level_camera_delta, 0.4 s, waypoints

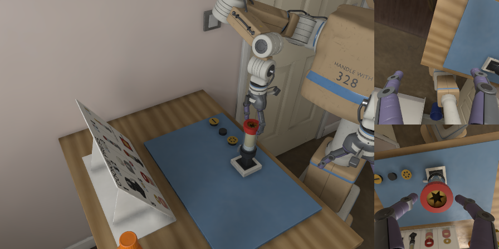R 224 736 849, 0 100 0, 32 0 -95, 72, tips 0 -44 146, 0 44 146. L 418 650 527, 0 100 0, -76 0 65, 126, tips 0 75 146, 0 -74 147. Base. Camera 978, -1 65 76, 100 2 0

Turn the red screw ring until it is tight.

R500500500499397500499i500500500 L500500500500500500500
